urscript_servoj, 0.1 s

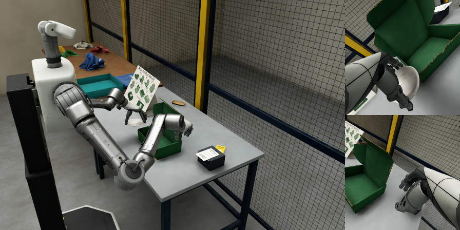R joints 20 51 -24 121 53 -58 26, 603 -227 223, 4 31 -95, 89 42 18, 43, tips 14 21 134, 25 80 135, 6 80 135, -12 81 132. L joints 9 38 -42 130 5 -80 48, 493 189 115, 3 0 -100, -99 16 -3, 104, tips 9 11 132, 25 -110 136, 6 -112 135, -11 -108 131. Torso joints 821. Base. Camera -28 -1387 1063, 39 79 -48, 90 -44 2
servoj([0.3542, 0.8851, -0.4216, 2.1104, 0.9271, -1.0182, 0.4536]) # right
rq_move(150) # right
set_thumb([0.014, 0.021, 0.134]) # right
set_index([0.025, 0.080, 0.135]) # right
set_middle([0.006, 0.080, 0.135]) # right
set_ring([-0.012, 0.081, 0.132]) # right
servoj([0.1519, 0.6628, -0.7386, 2.2707, 0.0931, -1.3876, 0.8396]) # left
rq_move(0) # left
set_thumb([0.009, 0.011, 0.132]) # left
set_index([0.025, -0.110, 0.136]) # left
set_middle([0.006, -0.112, 0.135]) # left
set_ring([-0.011, -0.108, 0.131]) # left
set_torso([0.821])
set_base([0.000, 0.000, 0.0000])

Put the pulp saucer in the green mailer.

servoj([0.3535, 0.8852, -0.4209, 2.1105, 0.9283, -1.0172, 0.4531]) # right
set_thumb([0.013, 0.022, 0.134]) # right
servoj([0.2366, 0.5618, -0.8030, 2.2034, 0.0702, -1.4193, 0.8319]) # left
rq_move(31) # left
set_thumb([0.009, 0.007, 0.133]) # left
set_index([0.025, -0.112, 0.135]) # left
set_base([0.000, 0.000, 0.0003])
